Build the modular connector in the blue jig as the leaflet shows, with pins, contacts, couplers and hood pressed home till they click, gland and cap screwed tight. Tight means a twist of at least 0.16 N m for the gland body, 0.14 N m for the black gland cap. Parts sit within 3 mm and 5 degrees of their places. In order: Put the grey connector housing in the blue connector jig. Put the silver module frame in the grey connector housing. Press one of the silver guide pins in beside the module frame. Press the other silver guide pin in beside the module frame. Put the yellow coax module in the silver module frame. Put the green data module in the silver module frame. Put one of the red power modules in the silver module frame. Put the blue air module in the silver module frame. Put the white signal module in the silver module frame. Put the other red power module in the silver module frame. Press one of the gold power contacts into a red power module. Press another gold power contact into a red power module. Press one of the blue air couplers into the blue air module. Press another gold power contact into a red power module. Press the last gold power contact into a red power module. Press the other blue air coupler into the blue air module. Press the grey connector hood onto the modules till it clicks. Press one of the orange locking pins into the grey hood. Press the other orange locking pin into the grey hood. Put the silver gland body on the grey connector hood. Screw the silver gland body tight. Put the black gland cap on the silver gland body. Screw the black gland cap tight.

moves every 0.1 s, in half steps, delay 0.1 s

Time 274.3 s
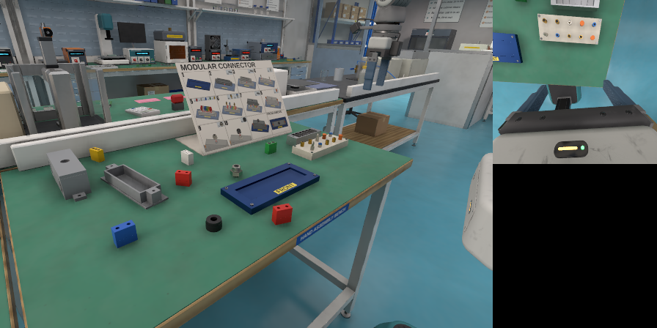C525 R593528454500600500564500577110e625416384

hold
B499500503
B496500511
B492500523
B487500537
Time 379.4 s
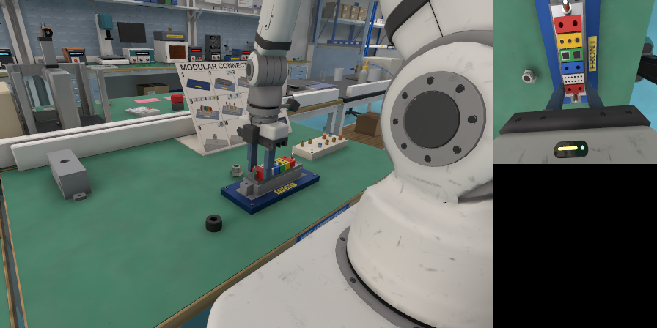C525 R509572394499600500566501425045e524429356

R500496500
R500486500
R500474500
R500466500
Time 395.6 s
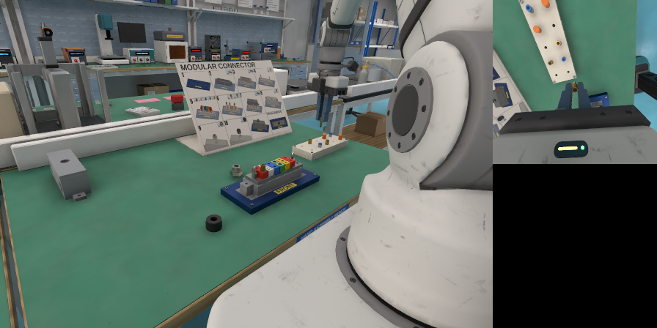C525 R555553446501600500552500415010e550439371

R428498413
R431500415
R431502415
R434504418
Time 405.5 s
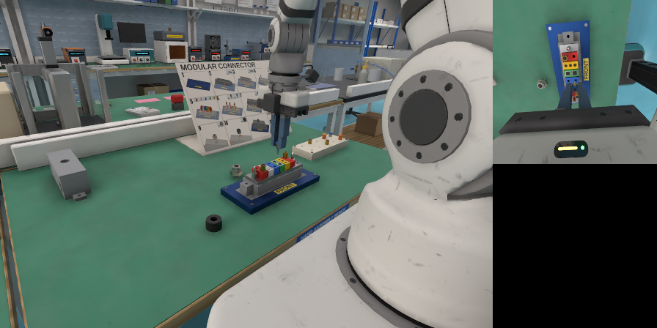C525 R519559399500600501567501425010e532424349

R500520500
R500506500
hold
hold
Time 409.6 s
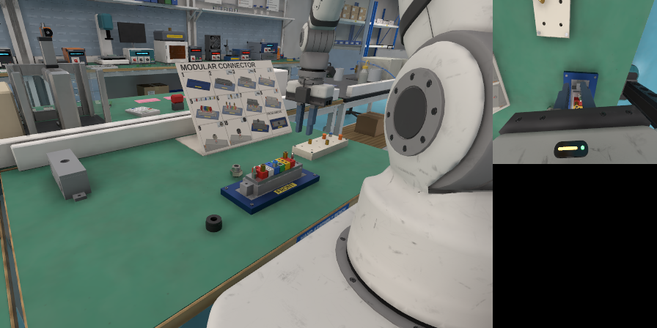C525 R544556432499600500578501438020e545433365

R566502588500488500500
R566502588500488500500
R566502588502488500500
R563504587502488500500
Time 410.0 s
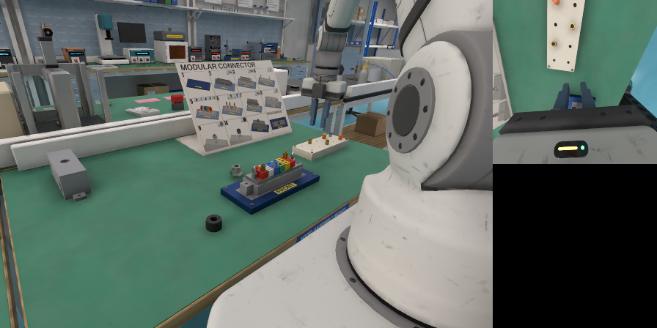C525 R558556451499600500583501445020e552443375

R560508581502488500500
R554520572502488498500
R545532560500490498500
R526548537
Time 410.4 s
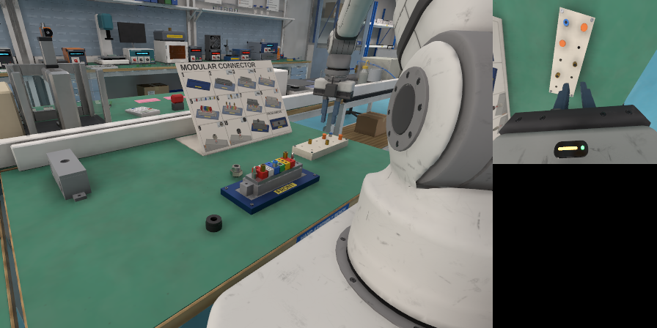C525 R570561467500600500588500452020e557456385

R512560516
R502554502502500500500
R500538498
R500518498
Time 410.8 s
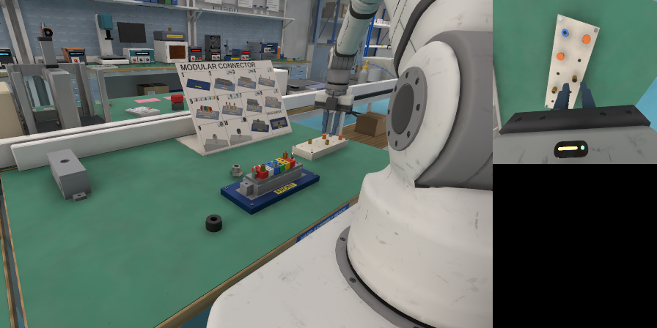C525 R571571467500600500588500452020e559463389

hold
R500500500
hold
R500502500
R500506500
R500512500
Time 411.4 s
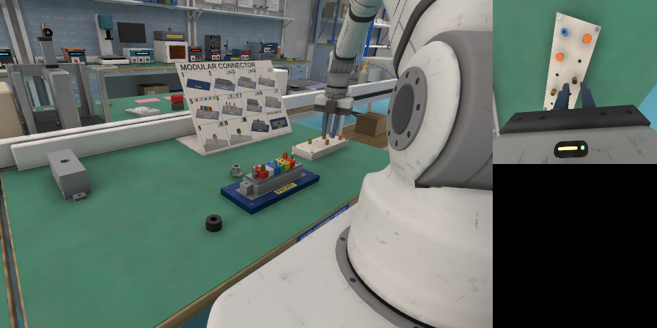C525 R571572467500600500588500452020e559464389

R500520500
R500526500502500502500
R500524500
R500516498
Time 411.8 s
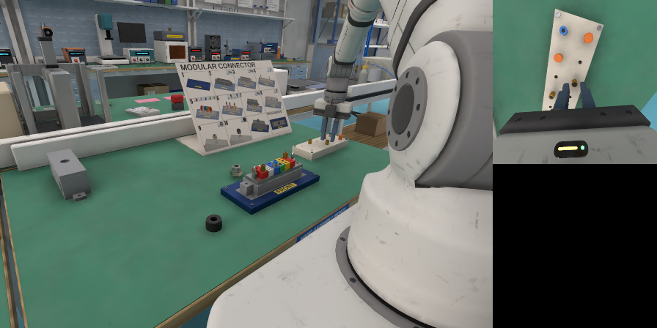C525 R571576468499600501588501452020e559466390

R500508498
hold
R500500500
R500500500500500500479
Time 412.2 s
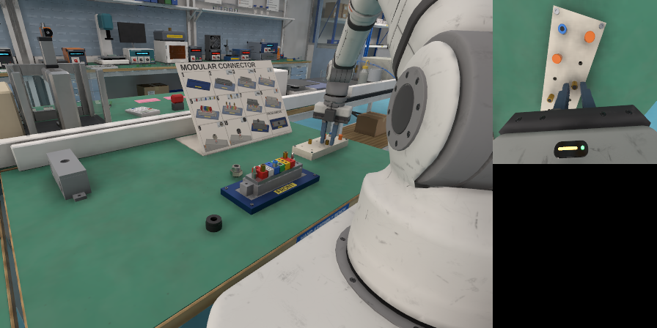C525 R571578467499600501588501452020e559467391

hold
hold
hold
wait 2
R500490500
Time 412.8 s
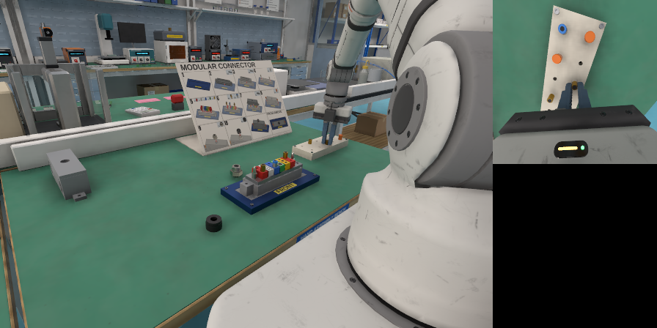C525 R571578467499600501588501452010e559467391

R500480500
R500470500
R500464500
R500446500
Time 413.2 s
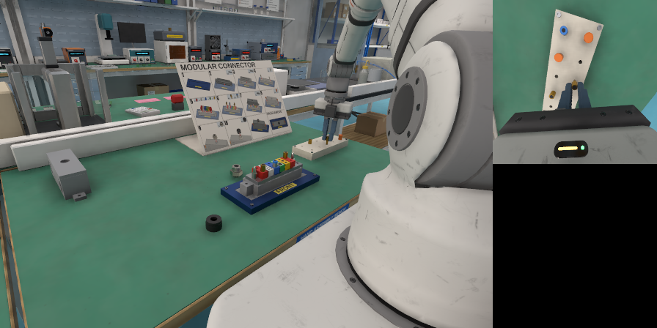C525 R571572468499600502588501452010e559464389

R500428498
R494414491500496500500
R485414477500492500500
R467436450498484498500
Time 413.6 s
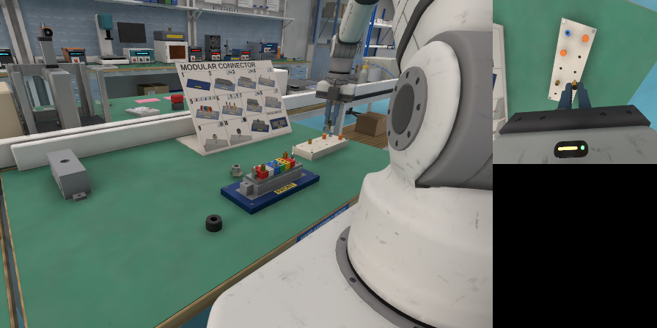C525 R569556465499600502589501455010e557454383

R451464424498476498500
R441486412500470500500
R440494409500470500500
R440498409500470500500
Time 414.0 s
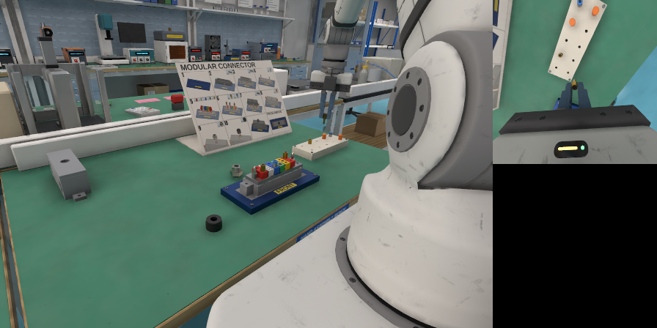C525 R558551449500600502596500473010e551440372

R440498410498470500500
R440498410498470500500
R442498410500470500500
R442500410500470500500
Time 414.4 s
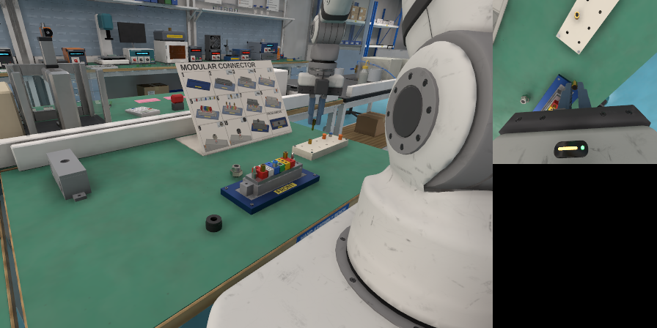C525 R545551430500600502600500494010e545430361

R443502414498472500500
R446508417498474500500
R451514424500476500500
R463528440500480500500
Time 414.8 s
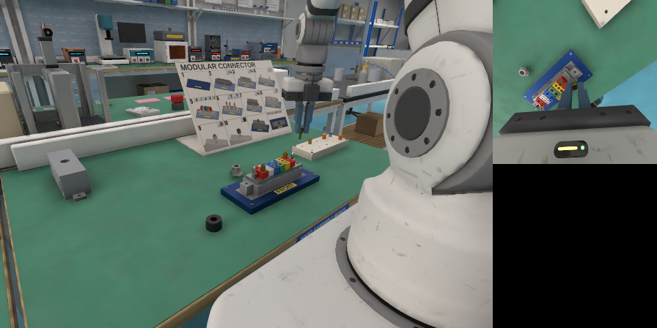C525 R534553413500600502599500513010e540424352

R473542459498486500500
R486544481498492500500
R497534495
R502518498
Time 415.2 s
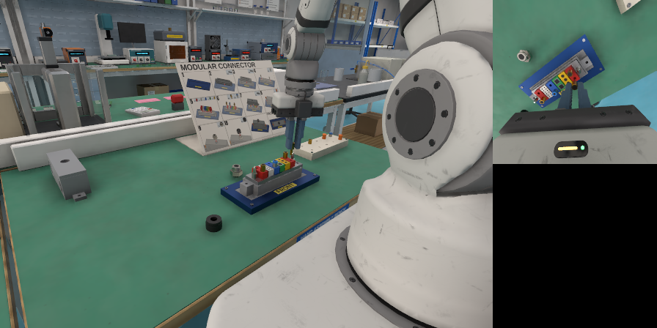C525 R530561408500600501598500520010e538426355

hold
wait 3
R500502500
R500504500500498500500
R500506500
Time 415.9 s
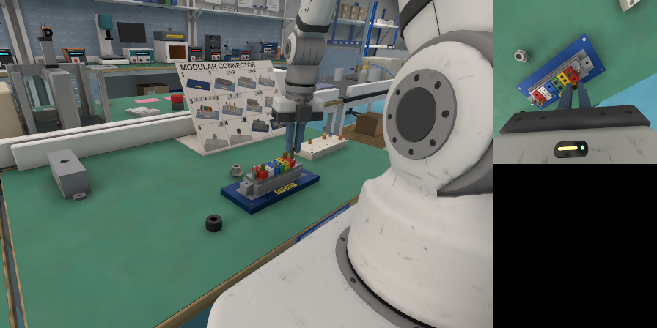C525 R530562408500600501598500520010e538427356

R500508500
R500508500
R500506500
hold
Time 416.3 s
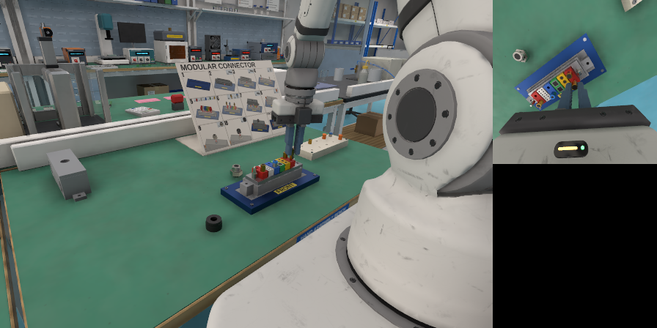C525 R530564408500600501598500521010e537427357

hold
hold
R500506500
R500514498
R500520500
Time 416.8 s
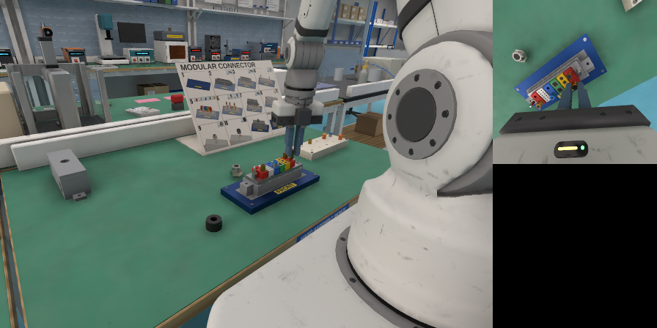C525 R530565408500600501598500521010e537428358

R500520500
R500516500
R500514498
hold
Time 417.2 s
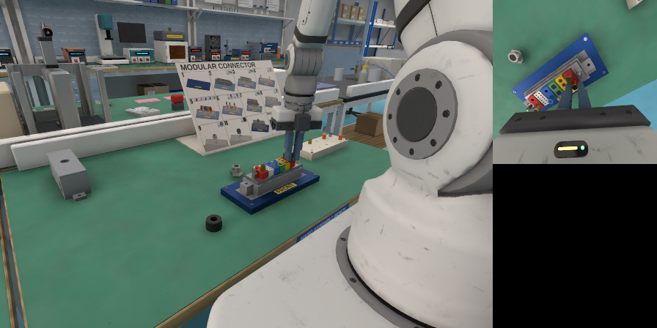C525 R530567408500600502598500521010e537429360

hold
R500508498
R500506498500500500510
R500504498500500500508
hold
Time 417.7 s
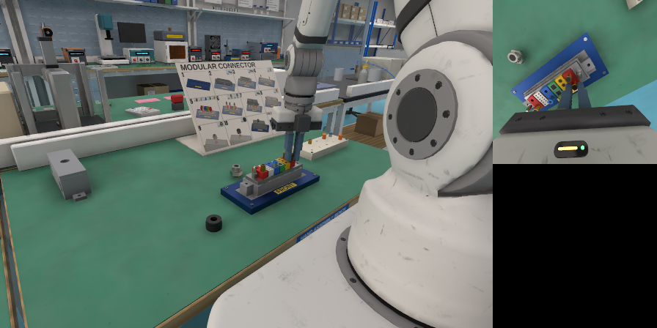C525 R530568408500600502598499521014e537429360

hold
hold
R500490502
R500480502
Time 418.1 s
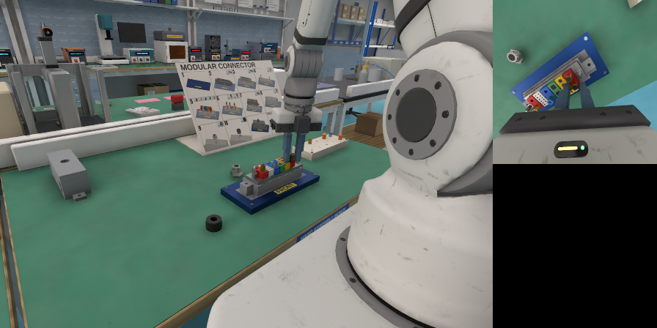C525 R530568408500600502598500521018e537429359

R500470500
R501464504
R510458527500498500500
R521460553500496500503
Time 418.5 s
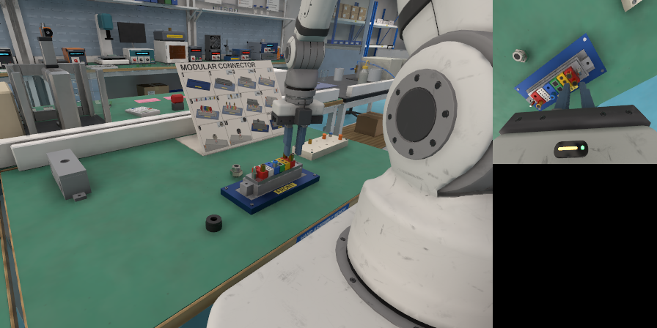C525 R530562409500600502598500521018e538426355

R533472577498494500500
R536486593498494498500
R539496598500492498500
R539498598500492500500
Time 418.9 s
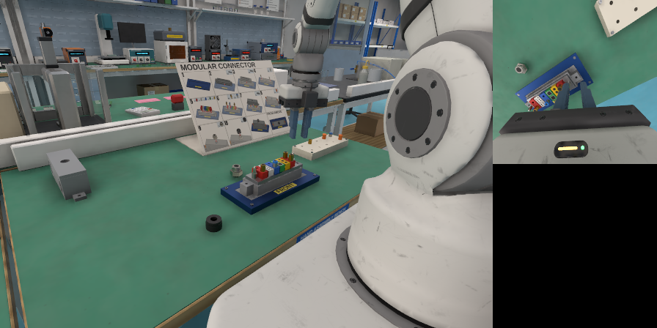C525 R537556425500600501597499525021e542431362

R541498598500492500500
R540500600500494500500
R539502598500494500500
R539504596500494500500
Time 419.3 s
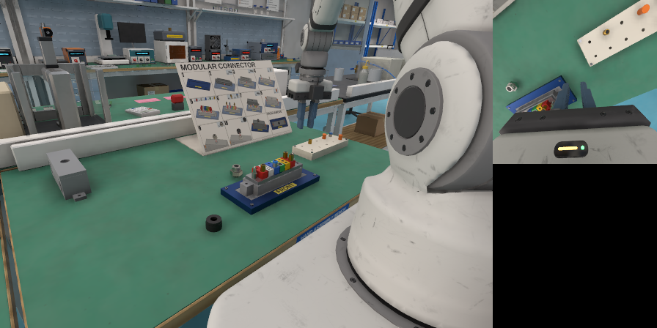C525 R547556448500600500595500531021e546441374

R538506592502492500500
R535510587502492500500
R530522575
R525534562500496500500
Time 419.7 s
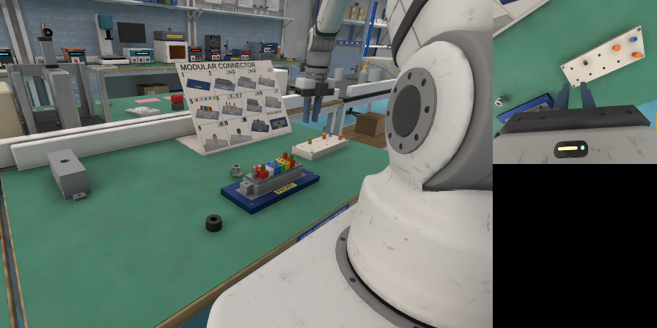C525 R554557464500600500594500535021e550454384

R516550536
R505558513
R500550500
R500536498
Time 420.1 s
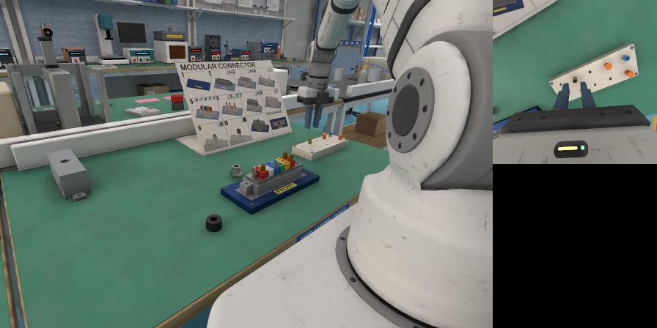C525 R556568470500600500593500536021e551464390

R500518498
hold
hold
hold
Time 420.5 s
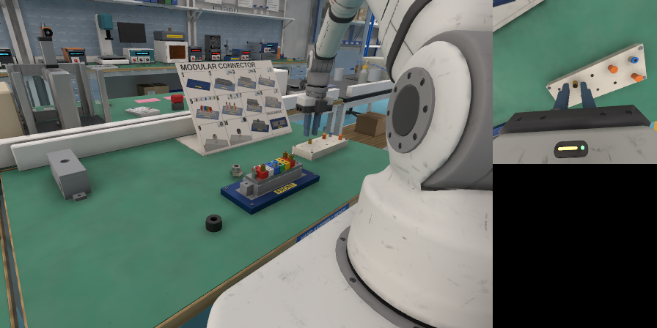C525 R556571470500600500593500536021e551465391

R500506500
R500512500
R502522500
R502526500
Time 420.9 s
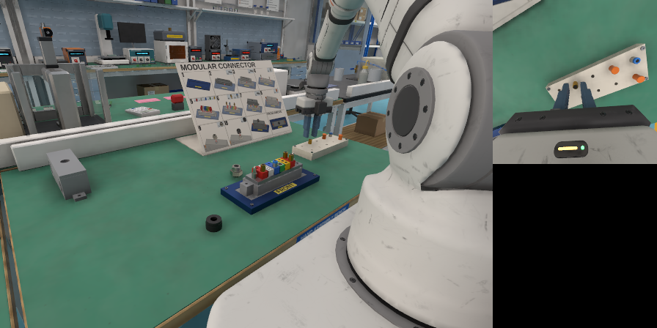C525 R556575470500600500593500536021e551466391

R500524500
R500516500
R500508500
hold
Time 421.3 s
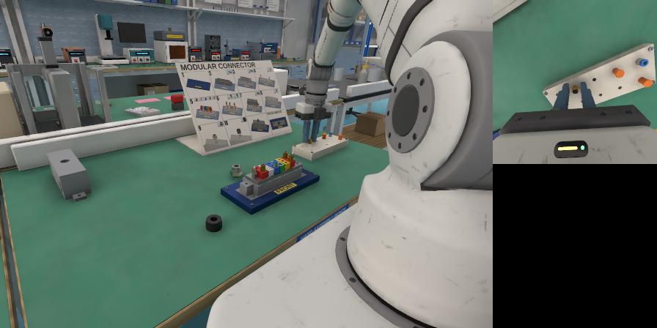C525 R556578470500600500593500536021e551468392

hold
R500498500500500500478
hold
hold
hold
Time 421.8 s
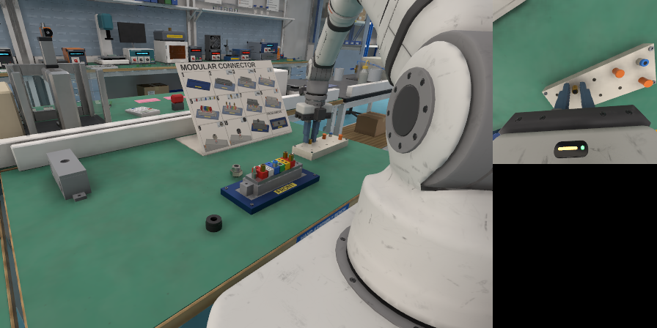C525 R556578470500600500593500536011e551468392

hold
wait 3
R500490500
R500480500
R500468500
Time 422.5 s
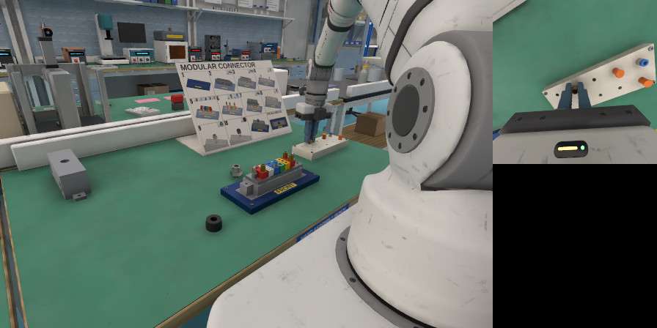C525 R556576470500600500593500536010e551467392

R500462498
R500442500
R498424498
R491412486
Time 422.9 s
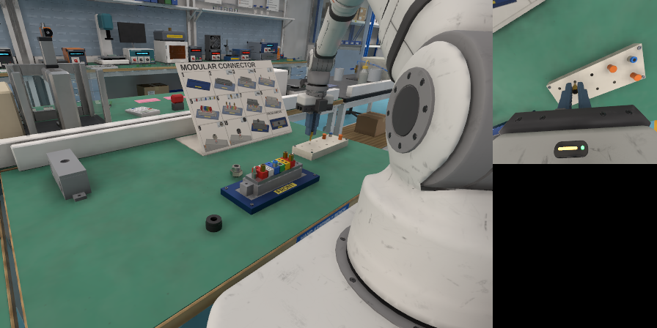C525 R556566470500600501593500536010e551461388

R479416468
R463440440
R448470419
R440490409
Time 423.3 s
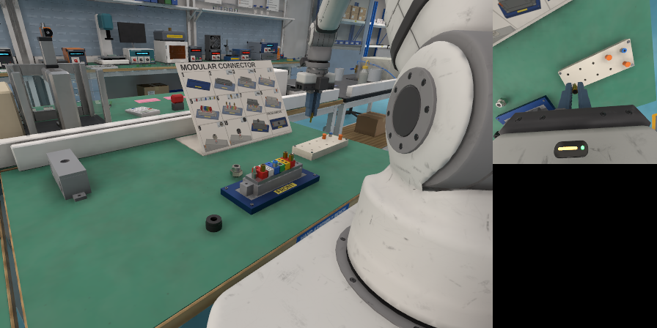C525 R551552461500600501593500536010e547446378

R439494407
R439498407
R441498406
R441498406
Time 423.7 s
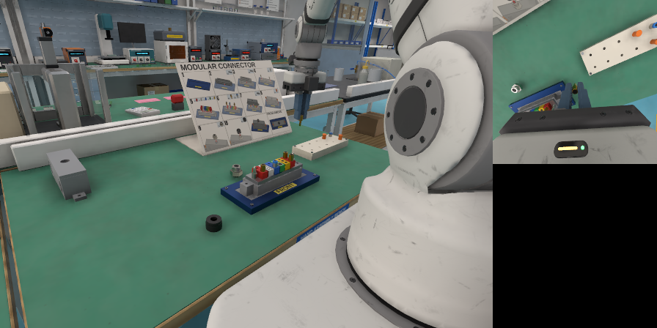C525 R538551442500600501593500536010e541435367

R439498407
R440500409
R440500409
R442500408
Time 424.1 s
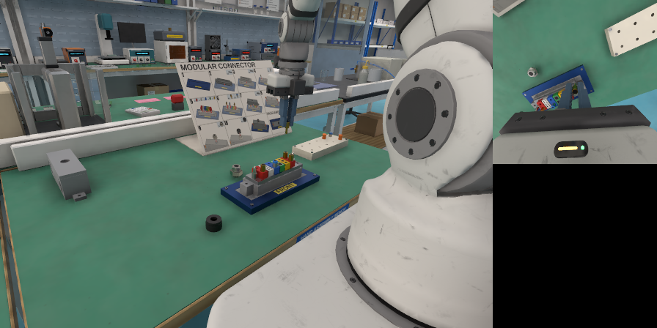C525 R525551423500600501593499536010e535427356

R442500408500498502500
R445506414
R448512421
R458528437
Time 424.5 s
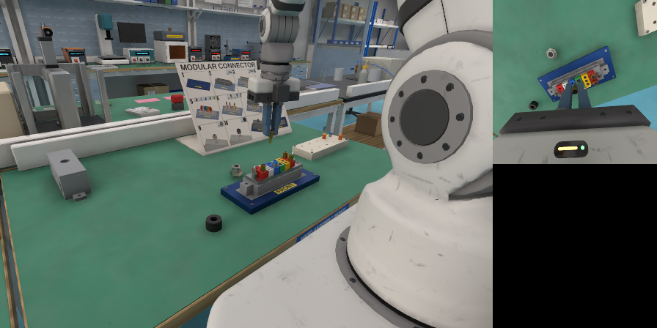C525 R513552405500600501593500537010e530422346

R470542455
R485544477
R496534493
R500518500
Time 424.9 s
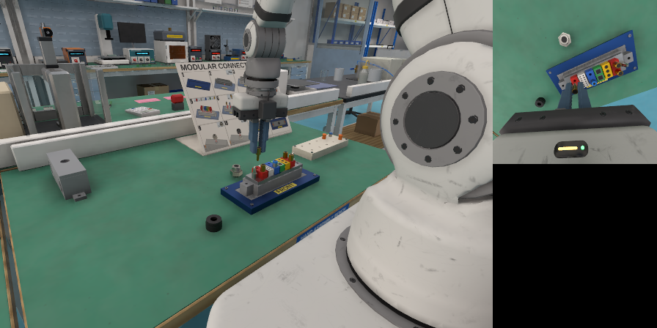C525 R507560397499600501593500537010e526424349

hold
R500500500
hold
hold
R500504500
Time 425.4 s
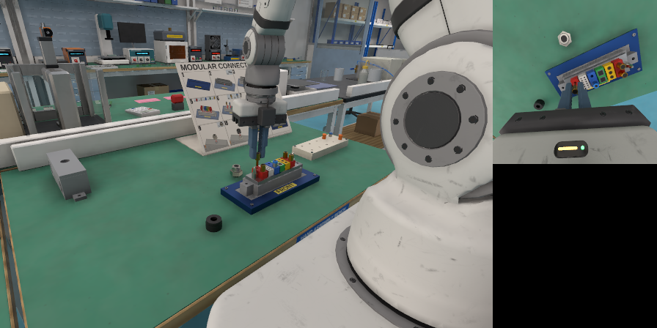C525 R508562397499600501593500537010e526425350

R500508500
R500510500
R502510500
hold
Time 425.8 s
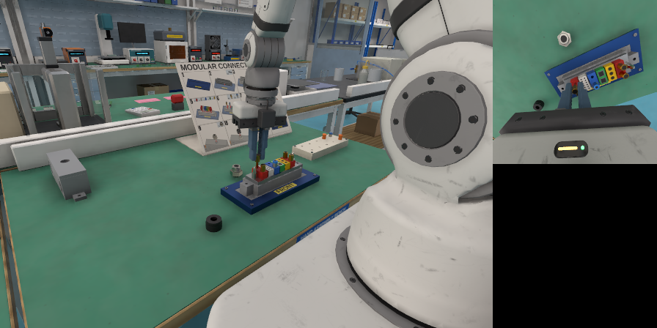C525 R507563397499600501593500537010e526426351

hold
hold
R500506500
R500514500
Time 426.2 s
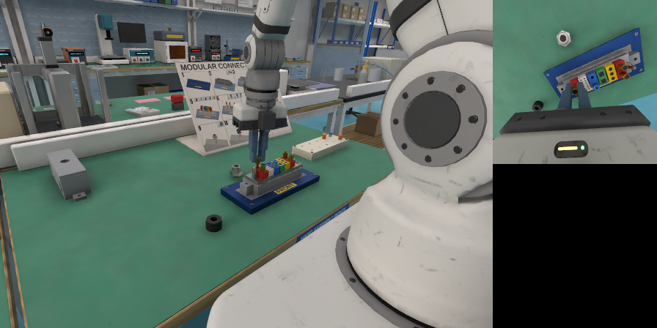C525 R508564397499600501593500537010e526426352

R498520500
R500518500
R500516500
R500514498
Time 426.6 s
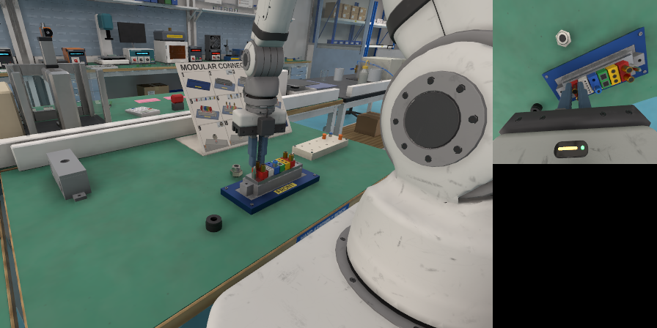C525 R508567397499600501593500537010e525428354

R500516498
hold
hold
R500508498
R500502498500502500510
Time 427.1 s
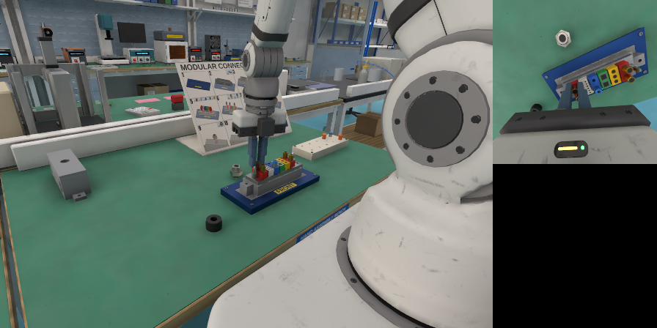C525 R508568397499600501593500537010e524428354

R500502498500502500508
R500502498500500500500
hold
R500498500
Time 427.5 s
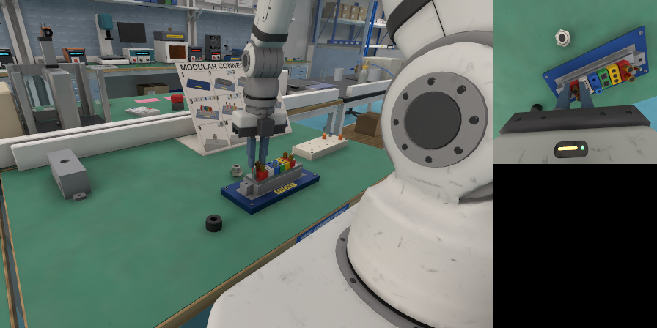C525 R507568397500600501593500537018e524428354

R500490500
R500478500
R502468502
R505462505500500500503
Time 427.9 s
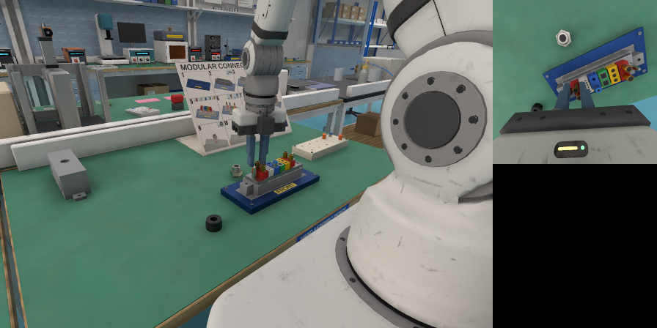C525 R508564397500600501593500537018e525426351

R522460528500498500500
R540464555500494500500
R557476576500492500500
R563488585500492500500
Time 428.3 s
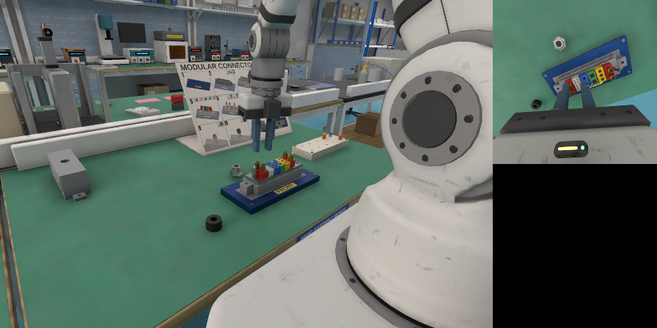C525 R513557404499600501592500539021e531425351

R565496586500490498500
R568500588500490498500
R568500588500490500500
R568500588500492500500
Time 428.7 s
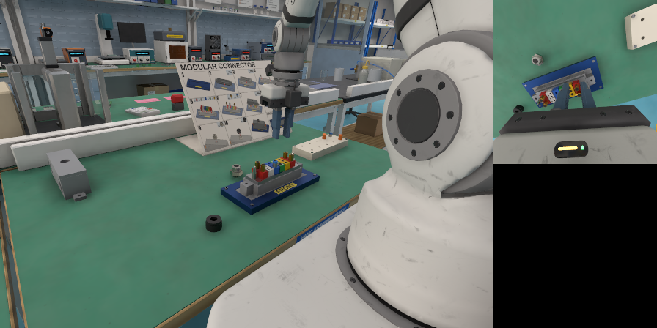C525 R527556422500600501589500546021e538430361

R565500586502492500500
R565500586502490498500
R568500588502490498500
R568500588500490500500
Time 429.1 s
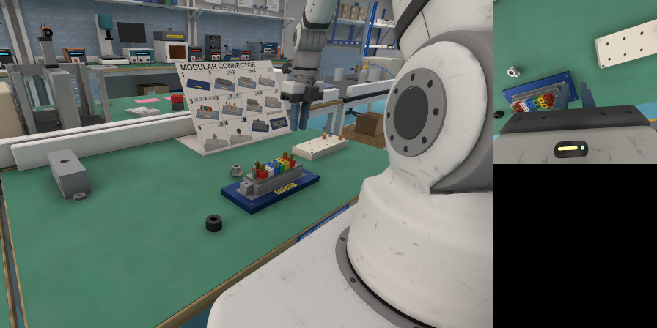C525 R541556440500600501586500552021e544438371

R565502586500492500500
R565500586502492500500
R566500588502490500500
R568500588502490500500
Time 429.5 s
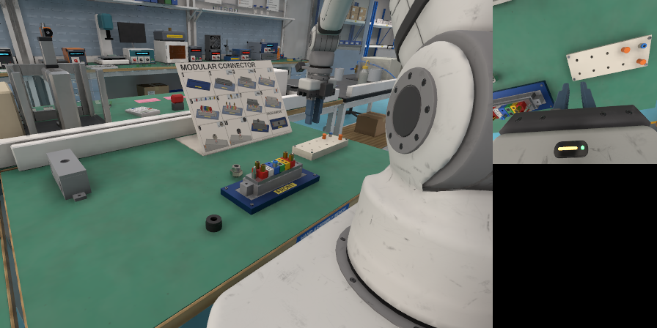C525 R555556458500600501582500557021e551449381

R568502588500492500500
R565502586502492500500
R563506583502492500500
R560510579502492498500
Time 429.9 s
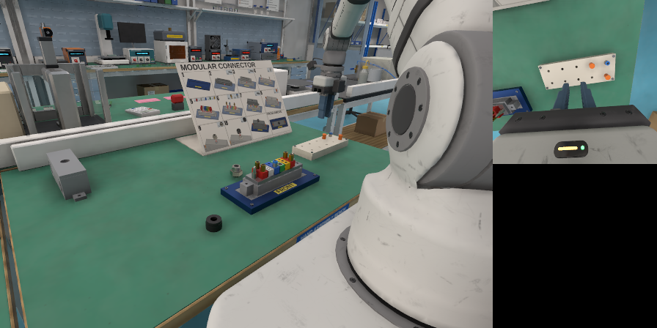C525 R570556476499600501578500562021e558467391

R554520572500492498500
R545534560502494500500
R525552533502496500500
R509560512
